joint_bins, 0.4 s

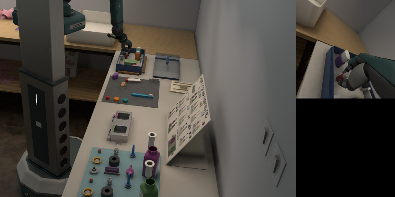R joints 9 73 99 -30 -2, 588 -71 47, 0 -3 -100, 99 -12 0, 7, tips 15 31 124, 15 62 126, 7 45 63. Torso joints 838. Base. Camera -1257 -1331 1026, 75 43 -51, 54 -84 10

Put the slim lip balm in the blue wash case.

128 128 128 128 128 49 128 121 128 128 136 129 128 128 132 128 128 128 128
